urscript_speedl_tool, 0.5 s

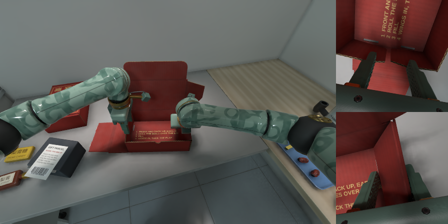R 65 513 380, -1 90 43, 100 0 2, 43. L -157 461 347, -1 100 0, -1 0 -100, 50. Base. Head 0 48. Camera 547, 0 74 67, 100 0 0

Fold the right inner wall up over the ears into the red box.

speedl(in_tool([0.000, 0.023, -0.001, -0.06, 0.00, -0.01]), a=5) # right
rq_move(253) # right
speedl(in_tool([0.000, 0.000, 0.000, 0.00, 0.00, 0.00]), a=5) # left
rq_move(136) # left
set_base([0.000, 0.000, 0.000])
set_head([0.00, 0.00])
